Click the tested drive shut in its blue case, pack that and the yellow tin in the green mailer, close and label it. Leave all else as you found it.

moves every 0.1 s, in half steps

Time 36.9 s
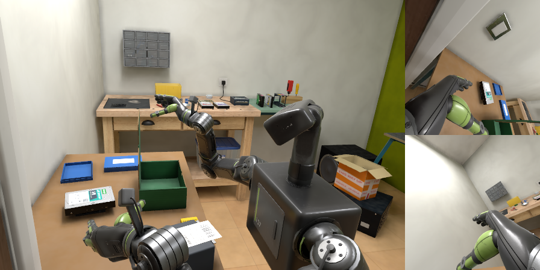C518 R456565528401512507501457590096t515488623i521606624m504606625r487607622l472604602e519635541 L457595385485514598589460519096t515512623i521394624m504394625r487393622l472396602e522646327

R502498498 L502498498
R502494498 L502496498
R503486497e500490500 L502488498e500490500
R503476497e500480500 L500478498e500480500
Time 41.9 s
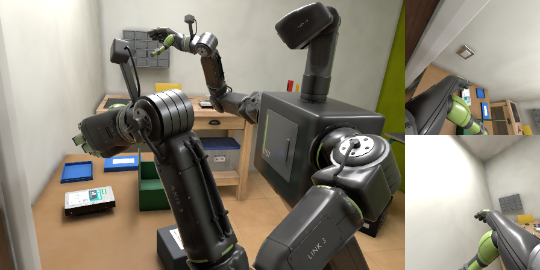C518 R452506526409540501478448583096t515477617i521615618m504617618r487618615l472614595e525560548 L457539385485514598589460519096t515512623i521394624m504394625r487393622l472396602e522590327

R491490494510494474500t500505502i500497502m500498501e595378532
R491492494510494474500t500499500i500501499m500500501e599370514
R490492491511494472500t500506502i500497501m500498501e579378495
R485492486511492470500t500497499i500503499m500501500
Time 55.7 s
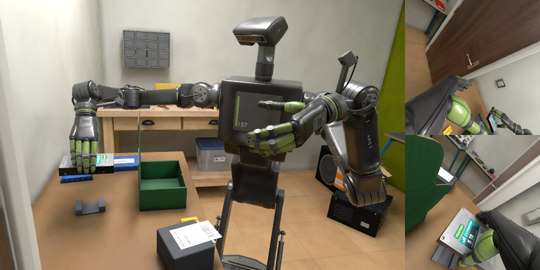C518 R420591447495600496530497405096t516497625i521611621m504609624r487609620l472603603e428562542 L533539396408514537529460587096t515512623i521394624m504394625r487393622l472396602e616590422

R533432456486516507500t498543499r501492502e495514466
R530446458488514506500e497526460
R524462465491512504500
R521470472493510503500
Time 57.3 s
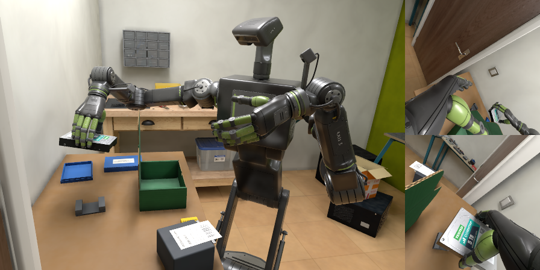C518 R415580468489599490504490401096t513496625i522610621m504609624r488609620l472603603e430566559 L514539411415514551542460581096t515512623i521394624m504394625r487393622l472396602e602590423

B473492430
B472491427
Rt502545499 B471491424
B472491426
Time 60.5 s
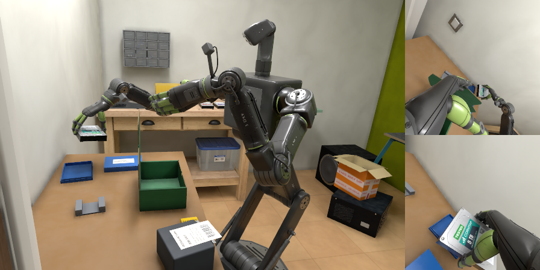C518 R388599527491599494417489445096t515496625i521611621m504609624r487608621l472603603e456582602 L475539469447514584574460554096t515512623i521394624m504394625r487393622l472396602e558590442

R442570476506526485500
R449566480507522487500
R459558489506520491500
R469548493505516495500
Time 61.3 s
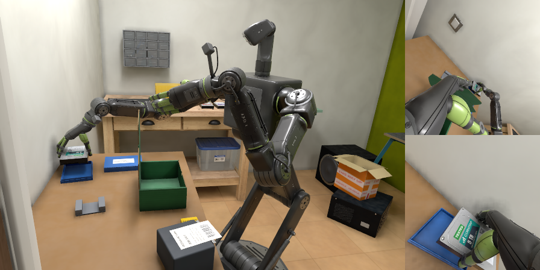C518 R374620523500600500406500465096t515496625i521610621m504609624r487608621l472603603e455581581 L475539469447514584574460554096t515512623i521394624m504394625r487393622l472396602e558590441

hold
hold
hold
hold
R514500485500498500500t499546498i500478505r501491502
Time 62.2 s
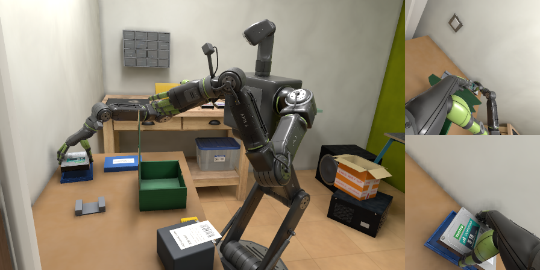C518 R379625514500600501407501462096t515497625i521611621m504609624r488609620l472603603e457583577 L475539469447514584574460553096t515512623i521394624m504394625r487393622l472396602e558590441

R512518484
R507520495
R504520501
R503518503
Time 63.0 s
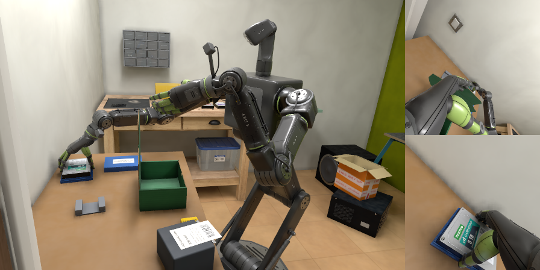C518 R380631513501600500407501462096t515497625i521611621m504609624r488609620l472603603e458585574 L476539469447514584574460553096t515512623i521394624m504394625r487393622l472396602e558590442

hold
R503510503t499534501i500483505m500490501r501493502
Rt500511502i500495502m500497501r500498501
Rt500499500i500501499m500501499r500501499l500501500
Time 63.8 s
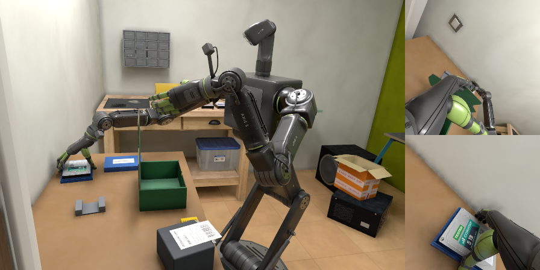C518 R380633513500600500407500462096t513483621i521619615m504618618r487617616l473606601e458585575 L476539469447514584574460553096t515512623i521394624m504394625r487393622l472396602e558590442

Rt499486492i500500501m500503498r500503498
Rt502497497i500496503m500498502
Rt502501501m500496503l499504497
Rt503502502
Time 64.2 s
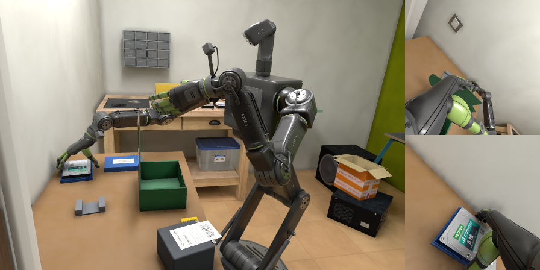C518 R380633513500600500407501462096t515476617i521616617m504618619r487618615l473609599e458586575 L476539469447514584574460553096t515512623i521394624m504394625r487393622l472396602e558590442

Rt500501501
R502494500l499504497
R502474500
R504452501500498500500t500498498i500503498m500503498r500503498l499504496
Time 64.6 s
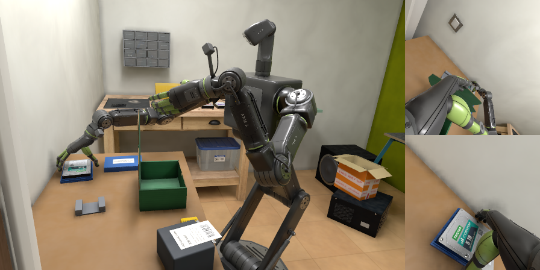C518 R380629513501600500407501462096t515477617i521616617m504617619r487618615l472613596e458585575 L476539469447514584574460553096t515512623i521394624m504394625r487393622l472396602e558590442

R509434504498492502500t499497498l499504497
R517428508498484502500i500502499r500502499e487482530
R527440514498474502500t500499499
R534456520497466503500
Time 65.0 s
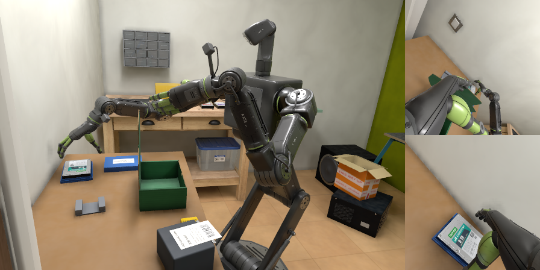C518 R384616515499600499414498449096t514475615i521619616m504620617r487620613l472615594e456583582 L476539469447514584574460553096t515512623i521394624m504394625r487393622l472396602e558589442

R536470523499464506500
R534470520499464506500
R536470521500462502500
R535472518500462500500l500501499
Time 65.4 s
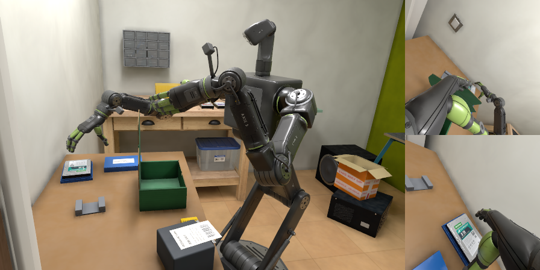C518 R391610519496600497432495427096t515475615i521619616m504620617r487620614l472615594e456584593 L476539469447514584574460553096t515512623i521394624m504394625r487393622l472396602e558590442

R535474518500464500500
R535476518500464500500
R532476520500464500500
R532478520500462500500
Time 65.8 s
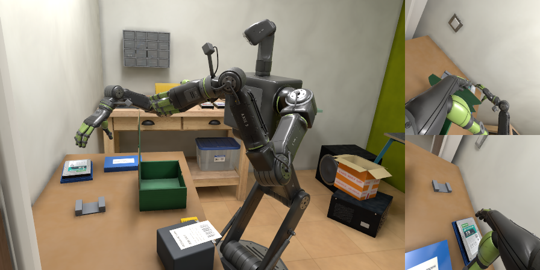C518 R397606523496600496455495411096t515475615i521619616m504620617r487620614l472615594e456583600 L476539469447514584574460553096t515512623i521394624m504394625r487393622l472396602e558590442

R534482520502462500500
R536486521502464500500
R538492521500464500500
R540498521500464502500
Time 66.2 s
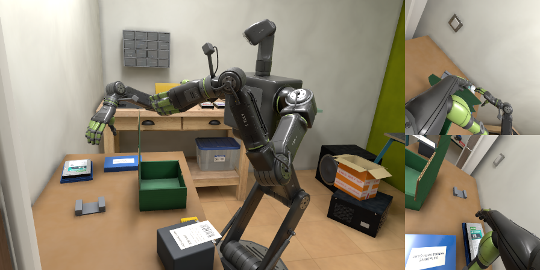C518 R405604528497600496481495402096t515475615i521619616m504620617r487620614l472615594e457582604 L476539469447514584574460553096t515512623i521394624m504394625r487393622l472396602e558590442

R541506526502464500500
R543510526503464497500
R545516529503464497500
R545520529503466497500
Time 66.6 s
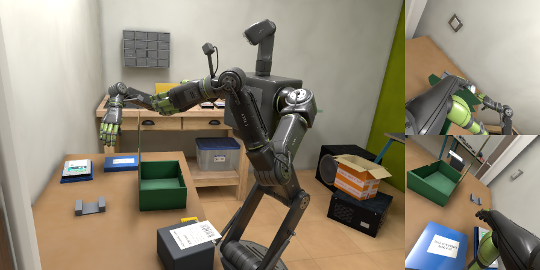C518 R414607534498600497508497400096t515475615i521619616m504620617r487620614l472615594e458583609 L476539469447514584574460553096t515512623i521394624m504394625r487393622l472396602e558590442

R543522526503470497500
R538522523500476498500
R529522517500482498500
R520518511500486498500
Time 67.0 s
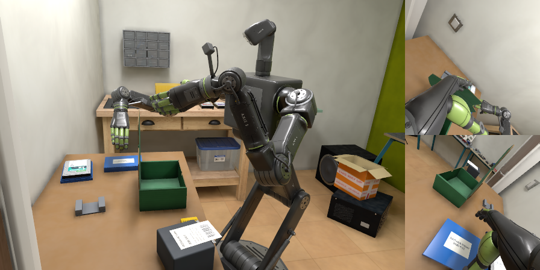C518 R421612538500600497525497403096t515475615i521619616m504620617r487620614l472615594e460585614 L476539469447514584574460553096t515512623i521394624m504394625r487393622l472396602e558590442

R511510507
hold
hold
hold
R502518498
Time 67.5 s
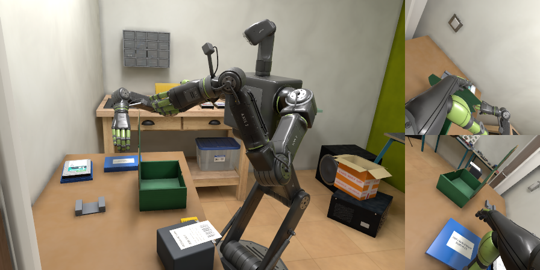C518 R422613539501600497527497404096t515475615i521619616m504620617r487620614l472615594e461586614 L476539469447514584574460553096t515512623i521394624m504394625r487393622l472396602e558590442

R503540497
R505556497500498500500
R503560497
R502558498
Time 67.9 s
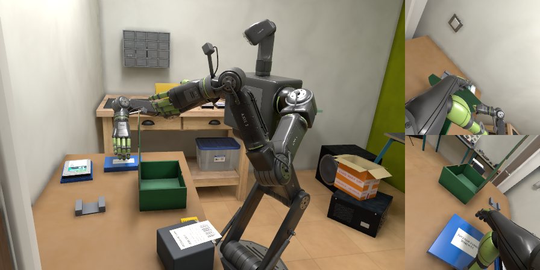C518 R422624538501600497528497404096t515475615i521619616m504620617r487620614l472615594e463590614 L476539469447514584574460554096t515512623i521394624m504394625r487393622l472396602e558590442

R504552499500500502500
R502540500
R502526500
R502512500
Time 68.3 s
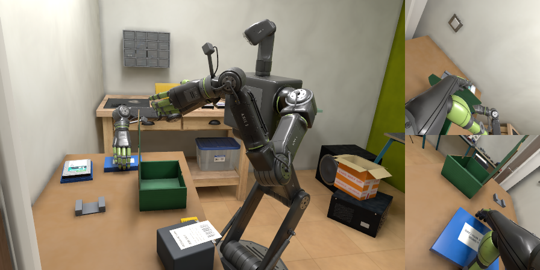C518 R422634538501600497528497404096t515475615i521619616m504620617r487620614l472615594e465593613 L476539469447514584574460553096t515512623i521394624m504394625r487393622l472396602e558590442

hold
hold
Rt500502501i500495503m500495503r500494504l500495504
Rt500505503
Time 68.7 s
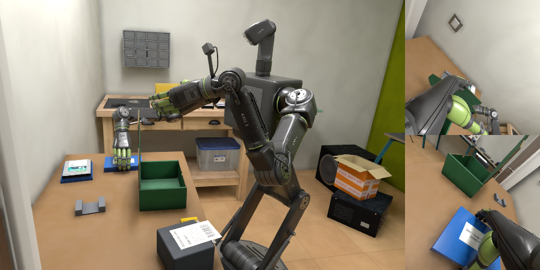C518 R422634538501600497528497404096t515476616i521616617m504618618r487617616l472612597e465594613 L476539469447514584574460553096t515512623i521394624m504394625r487393622l472396602e558590442

Ri500496503m500495503r500494504l500495504
Ri500497502m500496503r500494503l500491506
Ri500496503m500496503r500494503
Rt500502501i500495503m500496503r500495503
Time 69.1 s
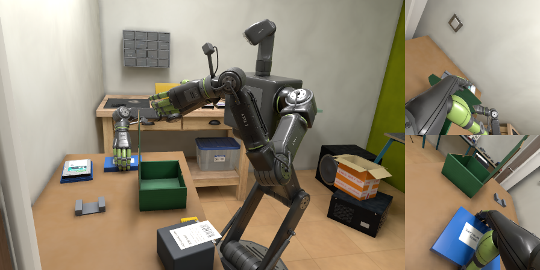C518 R422634538501600497528497404096t515480618i521613621m504612622r487610620l473602604e465594613 L476539469447514584574460553096t515512623i521394624m504394625r487393622l472396602e558590442

Rt500503502i500498501m500495503r500496502l500496502
Rt500498499i500501499m500495502r500495501l500496502
Rm500494502r500499500
Rt500504502i500497502m500499500l499504498
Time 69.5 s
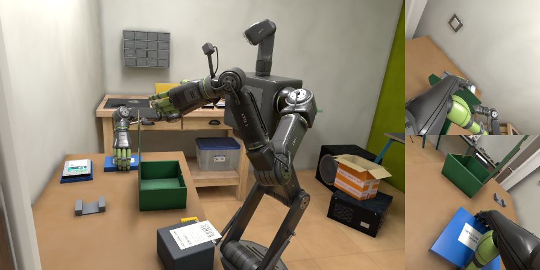C518 R422634538501600497528497404096t515478618i521613620m504607625r487608621l473598606e465594613 L476539469447514584574460553096t515512623i521394624m504394625r487393622l472396602e558590442

Rt500511504i500495502r500498501
Rt500514505i500494503r501500500
Rt499510503m500498500r500499500
Rt498507502i500493503m500496501r500497501
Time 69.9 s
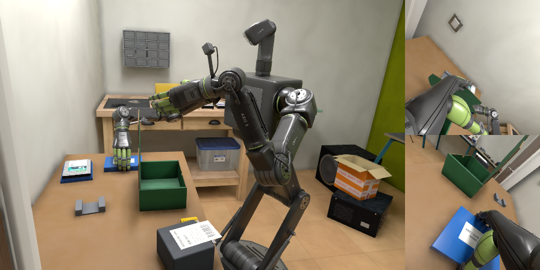C518 R422634539501600497528497404096t516484621i521614620m504611624r487610620l472603603e465593613 L476539469447514584574460553096t515512623i521394624m504394625r487393622l472396602e558590442

R504498499r500497501
R504488499t498505501
R502474498
R500460500
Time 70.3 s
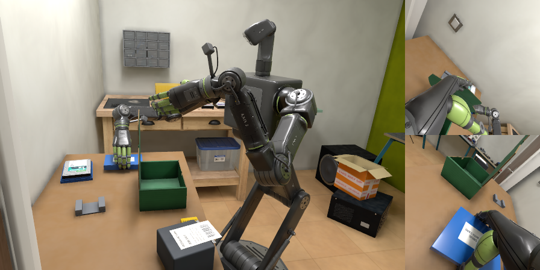C518 R422631538501600497528497404096t516484621i521613621m504611624r487610620l472603603e465593613 L475539469447514584574460553096t515512623i521394624m504394625r487393622l472396602e558590442

R502456500
R504458499
R504464499
R502478500t497505501m501495501r501496501
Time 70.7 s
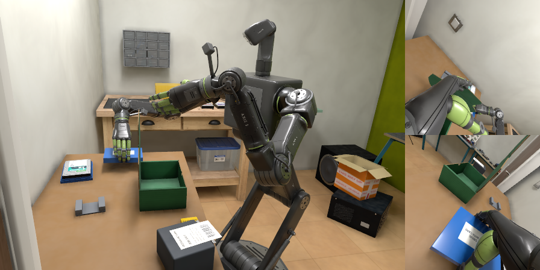C518 R422623538500600497528497404096t516484621i521613621m504611624r487610620l472603603e463590614 L476539469447514584574460553096t515512623i521394624m504394625r487393622l472396602e558590442

hold
hold
hold
R486490499500508500500
R467486499502516502500
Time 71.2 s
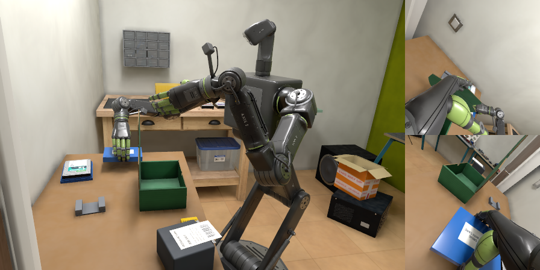C518 R420623538501600497525497403096t515483621i521613621m504610624r488610620l472603603e463590613 L476539469447514584574460553096t515512623i521394624m504394625r487393622l472396602e558590442

R451486499501526504500
R441488499501532504500
R439488498501536506500
R446490496499538506500
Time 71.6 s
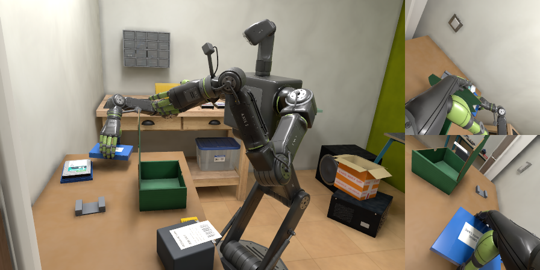C518 R408620538497600498503498400096t515483621i521613621m504610624r488610620l472603603e461588610 L475539469447514584574460554096t515512623i521394624m504394625r487393622l472396602e558590442

R452490495499538504500
R458488495499538504500e493490494
R465486492499538504500t498504501i500491503r500496501
R469486491499538504500
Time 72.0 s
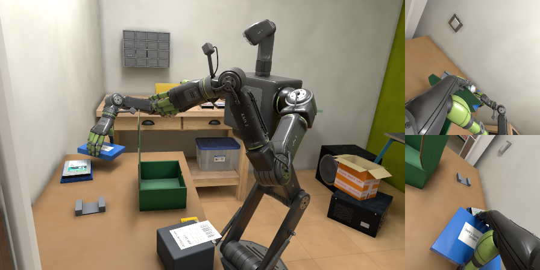C518 R397619537495600499474497403096t515483620i521613621m504610624r488610620l472603603e459586609 L476539469447514584574460554096t515512623i521394624m504394625r487393622l472396602e558590442

R473484486498538502500
R477484483498538502500
R480486481498536502500
R478490479498536502500
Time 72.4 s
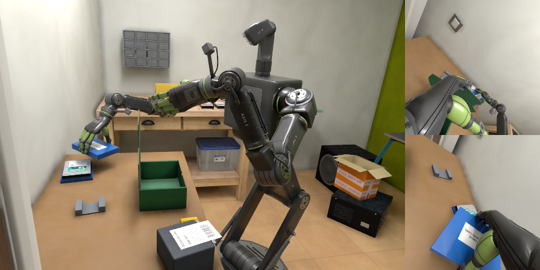C518 R391616534494600499448496414096t515483620i522612621m504610624r488609620l472603603e458586606 L476539469447514584574460554096t515512623i521394624m504394625r487393622l472396602e558590442

R476492478498538502500t499505501i499493502
R476494480498538502500
R474498480498538502500
R471500481498538500500
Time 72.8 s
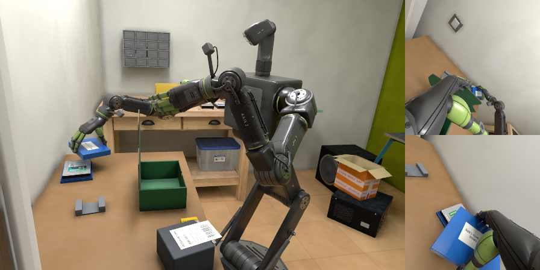C518 R385616529493600499426494433096t515483620i521611621m504610624r488609620l472603603e457586599 L476539469447514584574460554096t515512623i521394624m504394625r487393622l472396602e558590442

R471502481498536498500
R471504483498534498500
R474508486498530498500
R478508489498526498500
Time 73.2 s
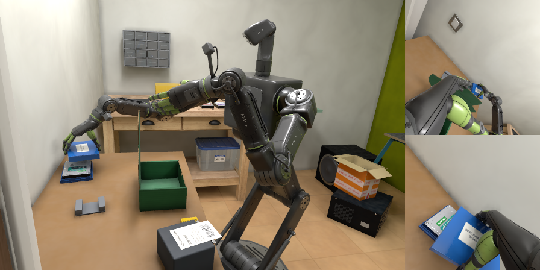C518 R379618525496600499411496454096t515483620i521611621m504610624r488609620l472603603e456585589 L476539469447514584574460554096t515512623i521394624m504394625r487393622l472396602e558590442

R485506493500520498500
R491506496500514500500
hold
hold
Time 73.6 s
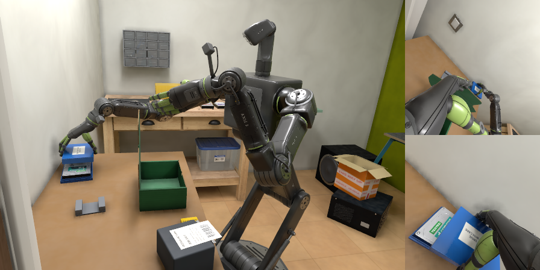C518 R376620524496600500407497464096t515483620i521611621m504610624r488609620l472603603e456584585 L476539469447514584574460553096t515512623i521394624m504394625r487393622l472396602e558590442

hold
R504504482500502498500
R505512462
R508514448500500498500
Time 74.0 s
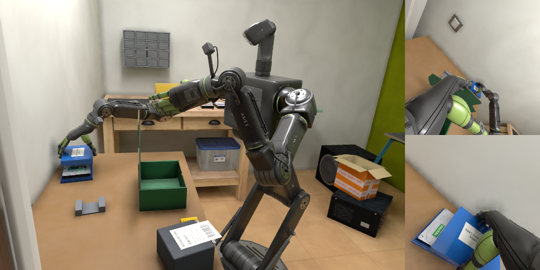C518 R376621520497600500406498465096t515483620i521611621m504610624r488609620l472603603e456583581 L476539469447514584574460554096t515512623i521394624m504394625r487393622l472396602e558590442

R507514450
R507514461
R505516477
R507516489501500504500
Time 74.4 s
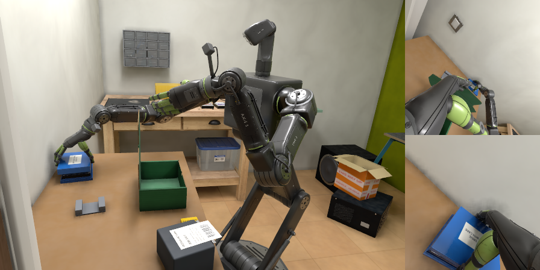C518 R377625512498600500406498465096t515483620i521611621m504610624r488609620l472603603e457582572 L476539469447514584574460553096t515512623i521394624m504394625r487393622l472396602e558590442

R507518497501500506500
R508516500501500506500
R508516500
R504516501502500502500
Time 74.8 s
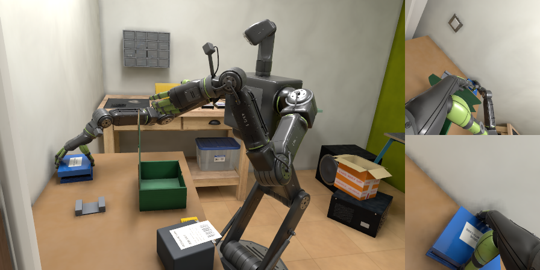C518 R377628511495600500407495465096t515483620i521612621m504610624r488609620l472603603e458584573 L476539469447514584574460553096t515512623i521394624m504394625r487393622l472396602e558590442

R499512504
R499510506
R497510505
R494512507498500500500
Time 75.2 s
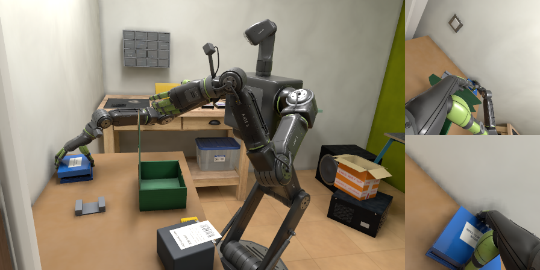C518 R377628511495600501407495464096t515482620i521611621m505609624r488609620l472603603e458584572 L476539469447514584574460553096t515512623i521394624m504394625r487393622l472396602e558590442

R494514507498502498500
R497516505498502498500
R497516505498500498500i501493503m499498500
R496518507498500498500
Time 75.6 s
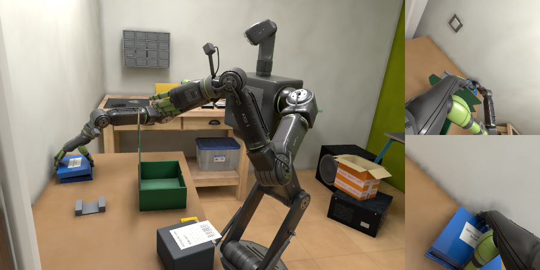C518 R377629511499600500406499465096t516481619i521611621m504609624r488609620l472603603e458582570 L476539469447514584574460553096t515512623i521394624m504394625r487393622l472396602e558590442

hold
R499516506
hold
hold
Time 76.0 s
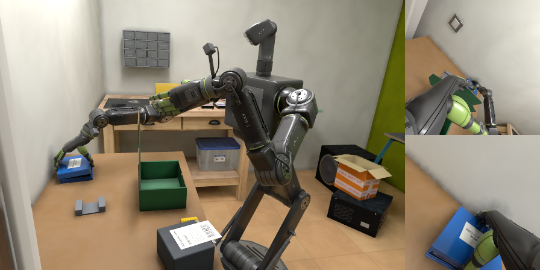C518 R376629511500600500406500465096t516481619i522611621m504609624r488609620l472603603e458581569 L476539469447514584574460553096t515512623i521394624m504394625r487393622l472396602e558590442

R501500506
R503486507t497507502m501498500
R505480507
R509474504
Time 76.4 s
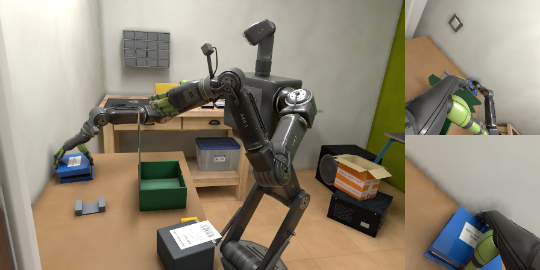C518 R376627512499600500406499465096t515482620i522612621m505610624r488609620l472603603e458582571 L475539469447514584574459553096t515512623i521394624m504394625r487393622l472396602e558590442

R511476505
R508480502
R504488501
hold
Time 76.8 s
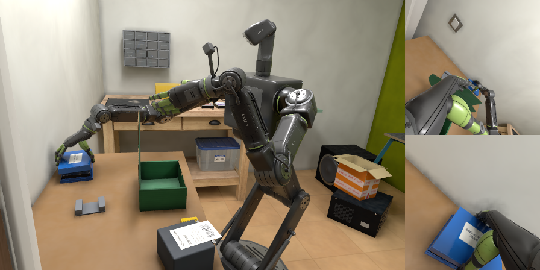C518 R377624512499600500406499465096t515482620i522612621m505610624r488609620l472603603e457582573 L476539469447514584574460554096t515512623i521394624m504394625r487393622l472396602e558590442

hold
hold
hold
R506498501497498503500
R508502500494496507500
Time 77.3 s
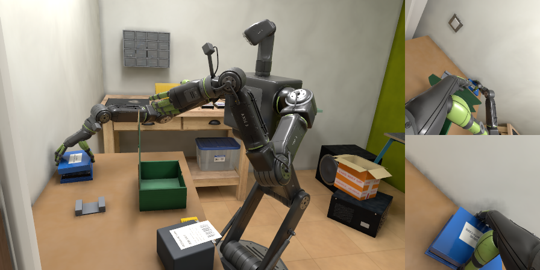C518 R378624512498600499406498465096t515482620i522612621m505610624r488609620l472603603e457583574 L476539469447514584574460553096t515512623i521394624m504394625r487393622l472396602e558590442

R508510500494496507500
R508514500496498507500
R508516500499500506500
R506516499501500506500t499505502i499493503m500496501
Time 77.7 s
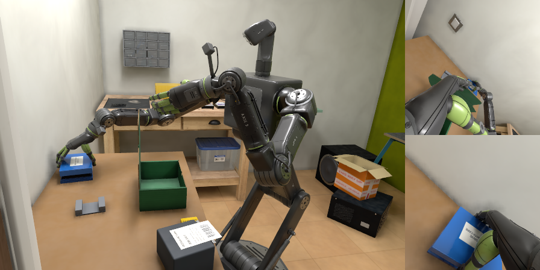C518 R378628512493600496407492463096t515482620i522612621m505610624r488609620l472603603e459587577 L476539469447514584574460553096t515512623i521394624m504394625r487393622l472396602e558590442

R507514497
R509510498501500504500
R504504501
R497500503
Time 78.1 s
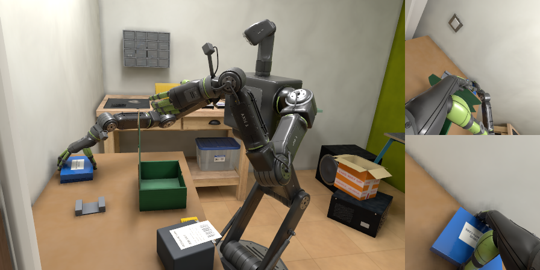C518 R379631511490599497408489463096t516482620i521613621m504610624r488610620l472603603e460590578 L476539469447514584574460553096t515512623i521394624m504394625r487393622l472396602e558590442

R495498505
R497498503
R497498503500500498500
R498500502499500496500
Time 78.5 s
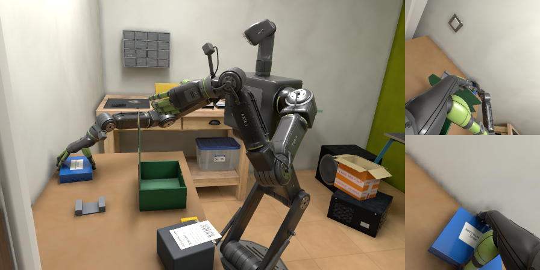C518 R378631512491599497408490463096t516482620i521613621m504610624r488609620l472603603e459589577 L476539469447514584574460553096t515512623i521394624m504394625r487393622l472396602e558590442

R498502502497500493500
R500502502
R502502502498500498500
R502502502
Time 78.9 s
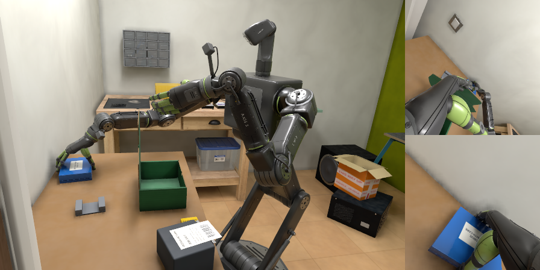C518 R377632512494600495407493463096t516482620i521613621m504610624r488609620l472603603e459588576 L476539469447514584574460553096t515512623i521394624m504394625r487393622l472396602e558590442

R502500502500500498500
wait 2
Rt498505501i500494502m500498500r500498501
Rt499502500i500498501m500499500r500499500
Rt500499499i500501499m500501499r500501499l500501500
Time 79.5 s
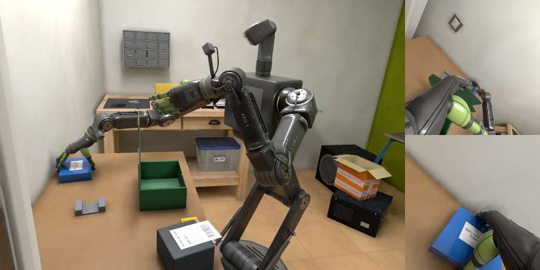C518 R377632512495600495407493463096t516482620i521613621m504610624r488610620l472603603e459587575 L476539469447514584574460553096t515512623i521394624m504394625r487393622l472396602e558590442

R502500500t500496498i500503498m500503498r500503498l500503498
Rt499494497i500505497m500505497r500505497l500504497
Rt498494496i500505496m500506496r500506497l500510493
Rt497497497i500501498
